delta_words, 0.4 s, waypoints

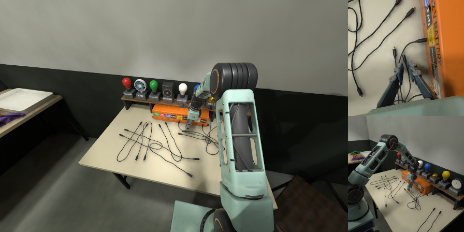R 98 638 562, -17 99 1, 10 0 99, 18. Base. Camera 1512, 0 68 73, 100 0 0

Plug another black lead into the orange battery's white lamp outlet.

R right 8 down 29 away 1 tipaway 0 B500500500
